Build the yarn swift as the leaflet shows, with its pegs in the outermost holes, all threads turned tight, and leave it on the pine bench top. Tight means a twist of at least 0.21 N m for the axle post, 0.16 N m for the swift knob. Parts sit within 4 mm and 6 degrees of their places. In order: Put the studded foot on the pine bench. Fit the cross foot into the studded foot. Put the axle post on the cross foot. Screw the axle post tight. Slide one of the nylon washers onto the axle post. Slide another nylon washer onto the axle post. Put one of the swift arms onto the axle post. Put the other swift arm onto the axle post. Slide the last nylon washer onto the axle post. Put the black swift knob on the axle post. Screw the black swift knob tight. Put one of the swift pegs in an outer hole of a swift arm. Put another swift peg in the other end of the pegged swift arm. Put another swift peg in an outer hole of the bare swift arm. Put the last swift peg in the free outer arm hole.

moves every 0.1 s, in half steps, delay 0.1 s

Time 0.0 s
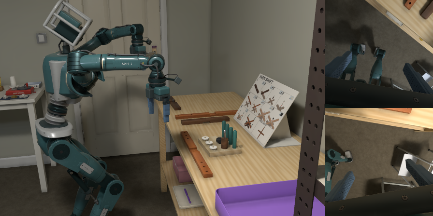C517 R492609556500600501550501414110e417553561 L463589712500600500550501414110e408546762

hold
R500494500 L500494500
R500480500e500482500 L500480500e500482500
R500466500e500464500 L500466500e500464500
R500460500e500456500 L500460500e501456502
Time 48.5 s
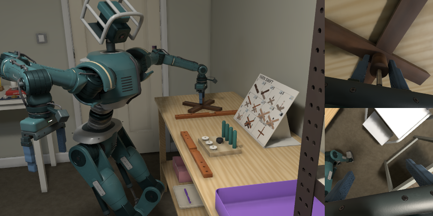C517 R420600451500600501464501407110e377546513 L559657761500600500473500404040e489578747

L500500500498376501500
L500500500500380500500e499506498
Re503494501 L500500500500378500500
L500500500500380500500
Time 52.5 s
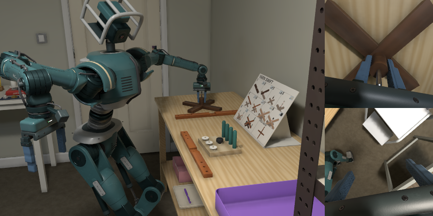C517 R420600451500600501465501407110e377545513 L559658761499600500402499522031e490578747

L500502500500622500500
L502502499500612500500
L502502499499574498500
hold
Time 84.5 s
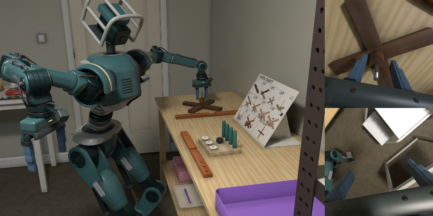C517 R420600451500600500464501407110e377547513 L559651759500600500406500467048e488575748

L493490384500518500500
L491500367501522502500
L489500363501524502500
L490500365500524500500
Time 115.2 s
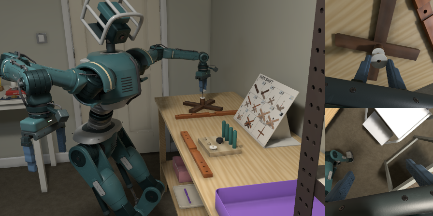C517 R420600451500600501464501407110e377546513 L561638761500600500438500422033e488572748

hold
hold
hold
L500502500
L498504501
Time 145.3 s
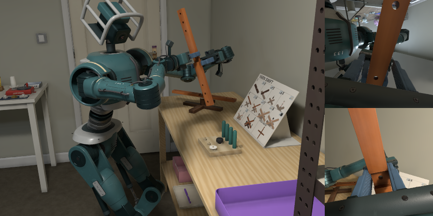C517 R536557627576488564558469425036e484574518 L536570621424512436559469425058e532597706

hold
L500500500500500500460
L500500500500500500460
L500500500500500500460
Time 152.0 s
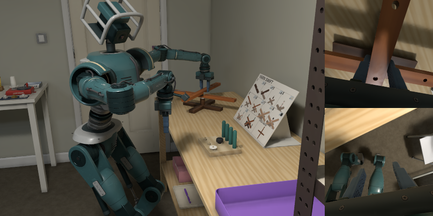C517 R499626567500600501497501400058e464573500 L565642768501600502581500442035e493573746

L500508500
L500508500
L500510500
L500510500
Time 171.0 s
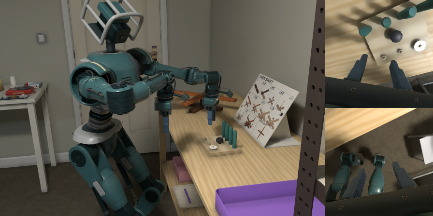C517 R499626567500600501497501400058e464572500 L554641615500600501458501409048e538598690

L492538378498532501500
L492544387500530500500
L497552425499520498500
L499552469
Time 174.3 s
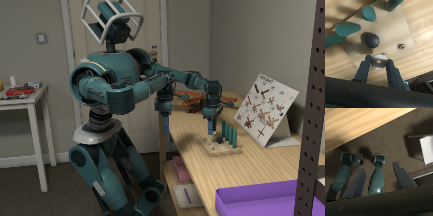C517 R499626567500600501497501400058e464573500 L553647607501600500452500413033e538601681

L507488630501466502500
L508488631500466500500
L507488630502468499500
L507486630503468501500
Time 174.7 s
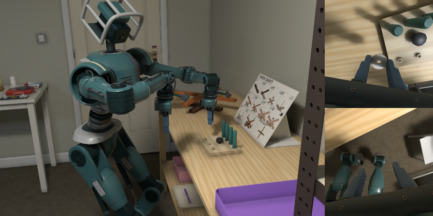C517 R499626567500600501497501400058e464572500 L555645634500600499473499404033e532598706

L506486628501468502500
L506486628500468500500
L506486628500468500500
L508486627500468500500
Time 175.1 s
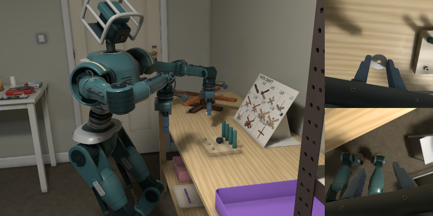C517 R499626567500600501497501400058e464572500 L556642661500600500497500400033e519592727

L508486627500468500500
L509486629502468499500
L506486628503468501500
L506486628501468502500
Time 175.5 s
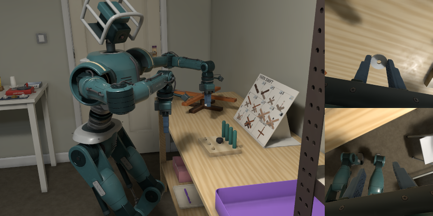C517 R499626567500600501497501400058e464572500 L558639688500600500520500402033e504581741

L508486627500468500500
L509486629500466500500
L506486628500468500500
L506486628502468499500e467482511
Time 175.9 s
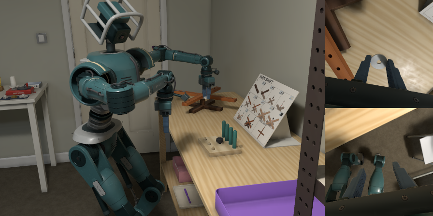C517 R499626567500600501497501400058e464572500 L560636715500600500543500410033e493572746

L507486630502468499500
L508486627500468500500
L506486628500468500500
L507488625502468499500
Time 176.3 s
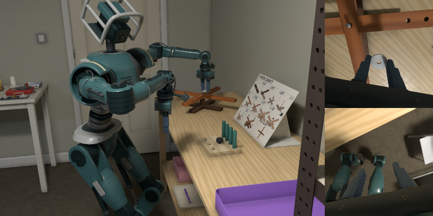C517 R499626567500600501497501400058e464572500 L562633741500600500562500422033e488569748

L508494622502468499500
L505518581500478500500
L503538539
L503532510503498501500
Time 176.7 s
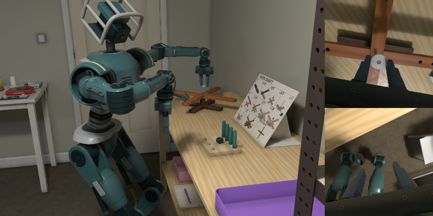C517 R499626567500600501497501400058e464572500 L563633765500600499577499437033e490571747

hold
hold
hold
L494502492
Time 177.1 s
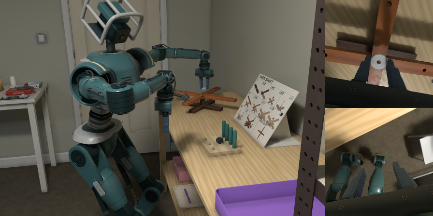C517 R499626567500600501497501400058e464572500 L564637766500600501578500437033e492572747

L489506483
L485508481
L488510481
L491510487
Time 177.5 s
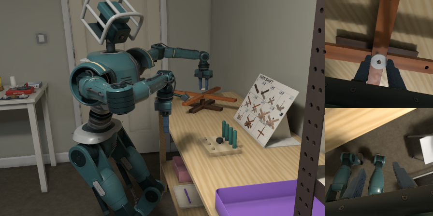C517 R499626567500600501497501400058e464572500 L562638763500600501578500437033e489570747

L494510492
hold
hold
hold
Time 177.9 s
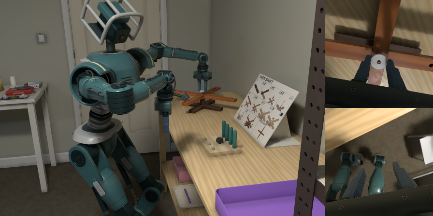C517 R499626567500600501497501400058e464572500 L560639762500600500578500437033e488569748

L502502499
L502504499
L500508500
L500508500
L500510500
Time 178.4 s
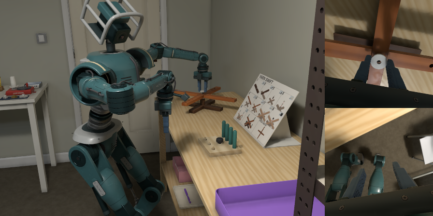C517 R499626567500600501497501400058e464572500 L560640762500600500578500437033e488569748

L499510498
L499510498
L499508498
L500508500
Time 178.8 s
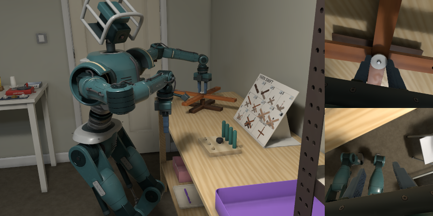C517 R499626567500600501497501400058e464572500 L560642761500600500578500437033e488569747

L501508502
L501506502
L501504502
L500506500
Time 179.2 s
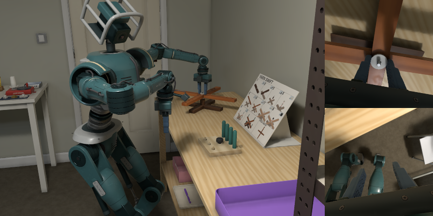C517 R499626567500600501497501400058e464572500 L560644762500600500578500437033e489570747

L500506500
L500500500
hold
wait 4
L500500500500500500515
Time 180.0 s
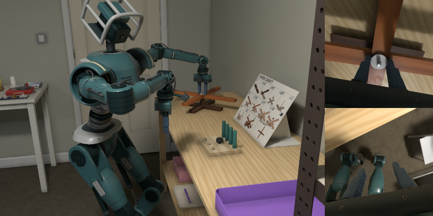C517 R499626567500600501497501400058e464572500 L560644762500600500578500437033e489570747

hold
hold
hold
hold
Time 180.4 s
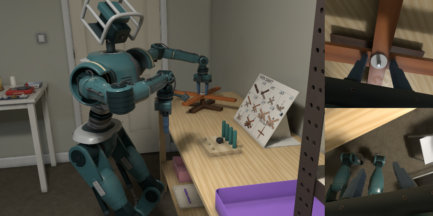C517 R499626567500600501497501400058e464572500 L560644762500600500578500437048e489570747

hold
L500496500
L500492500
L500486500
L501482497500502500504
L501468486500504500500
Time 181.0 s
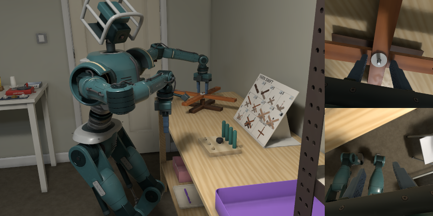C517 R499626567500600501497501400058e464572500 L560642762500600500578500437048e489569747

L501456468500508500500
L500464428500516500500
L502484388500524500500
L503496369500530500500
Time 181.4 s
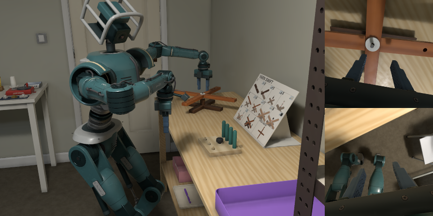C517 R499626567500600501497501400058e464572500 L560635751500600500572500431052e486567748

L501498366498530501500
L500496367498530501500
L498498363499528498500
L496498364499526498500
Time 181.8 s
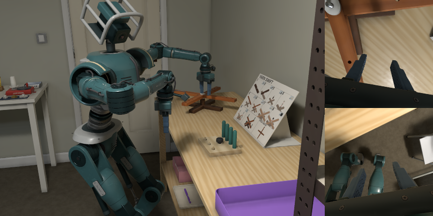C517 R499626567500600501497501400058e464572500 L560634723500600500556500417052e489569747

L495496367499524498500
L492496366499524498500
L492498364499524498500
L492498366499524498500
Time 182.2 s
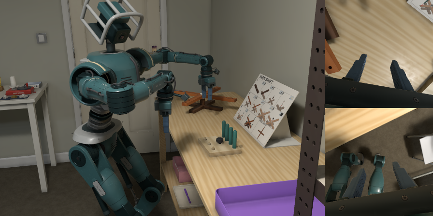C517 R499626567500600501497501400058e464572500 L559634695502600500540500408052e498576744

L494498365498524496500e575552449
L495502367498524496500e579546436
L497504366499524498500e581544423
L501510366500524500500
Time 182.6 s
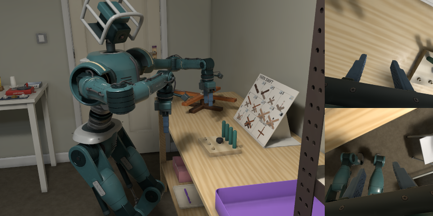C517 R499626567500600501497501400058e464572500 L557633667504600499523498403052e514587733

L504514367500524500500
L506520366499524503500
L510522368499524503500
L514526368500524504500
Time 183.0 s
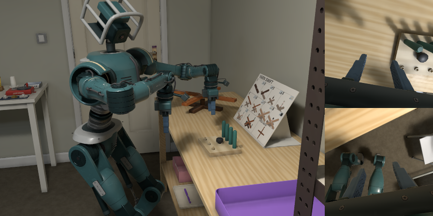C517 R499626567500600501497501400058e464572500 L558636639503600499506499400052e529596712

L517530369502524504500
L516536372501524502500e529510380
L515542383499524503500
L512550424
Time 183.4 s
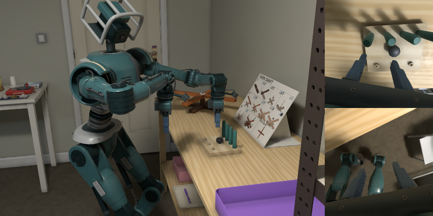C517 R499626567500600501497501400058e464572500 L561643613500600500489500401052e538600686

L506552465
L503538494499500498500
hold
hold
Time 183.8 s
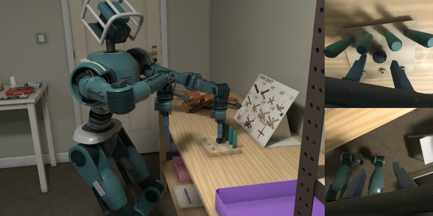C517 R499626567500600501497501400058e464572500 L562652605500600500485500401052e538603676

hold
L500514500
L501530497
L501538497
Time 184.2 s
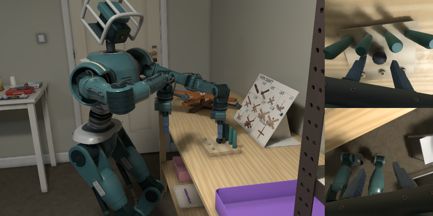C517 R499626567500600501497501400058e464572500 L562653605500600500485500401052e538604677

L500536500
L501524502
hold
hold
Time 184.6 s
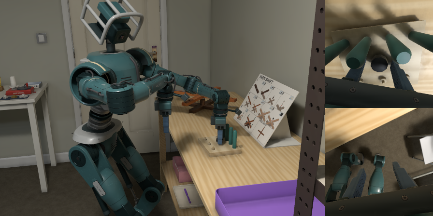C517 R499626567500600501497501400058e464573500 L562659605500600500485500401052e536606676

L500500500500500500460
L500500500500500500460
L500500500500500500460
L500498500500500500463
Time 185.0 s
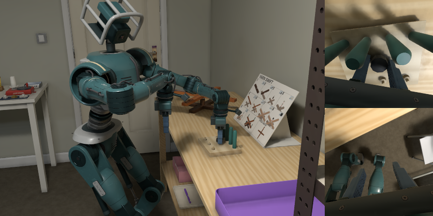C517 R499626567500600501497501400058e464572500 L562659605500600500485500401034e536607676

hold
hold
L500500500
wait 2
L500496500
L500490500
L500482500
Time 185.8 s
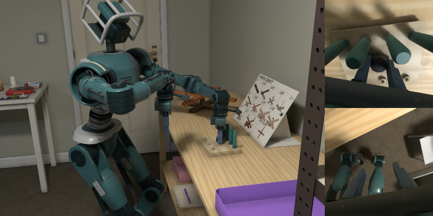C517 R499626567500600501497501400058e464572500 L562659605500600500485500401033e536606676

L498474501
L498458508500498500500
L493444522501490502500
L481446558502470504500e501480558
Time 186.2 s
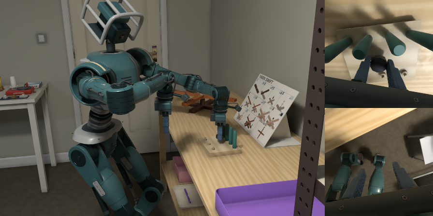C517 R499626567500600501497501400058e464573500 L562654606500600500485500401033e537604677

L466456595503452505500
L461460615503442505500
L458464617503442505500e475474611
L461466618506442506500e468462614
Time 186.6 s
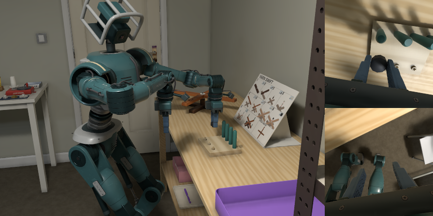C517 R499626567500600501497501400058e464573500 L556643622498600500515501401033e536602693

L463466622506440506500e458460613
L469472621504440507500e445472606
L474476622503438505500e434466605
L480480624503430501500
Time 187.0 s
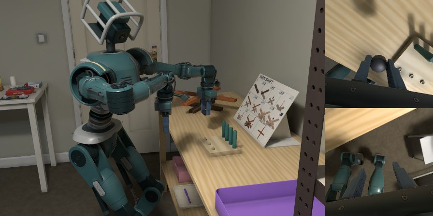C517 R499626567500600501497501400058e464573500 L549637647494600501554505416033e527594716

L485484626502424495500
L492490626502422492500
L499494627502422492500
L504496627502422492500
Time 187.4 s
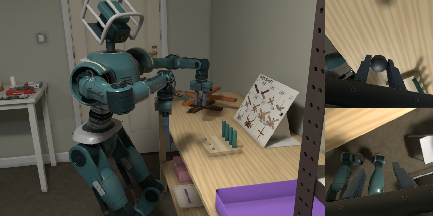C517 R499626567500600501497501400058e464572500 L546633673496600500589503455033e509584737

L507498630502420492500
L510498630502422490500
L511496628502424490500
L512494629502428495500
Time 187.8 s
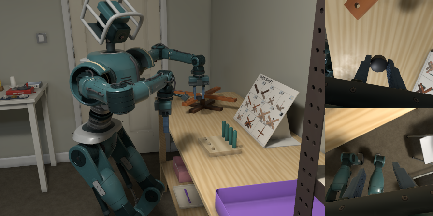C517 R499626567500600501497501400058e464572500 L548633699502600500600498510033e489569747

L511494628500432500500
L514492629498436501500
L513490627498438501500e479492502
L514488626498438501500
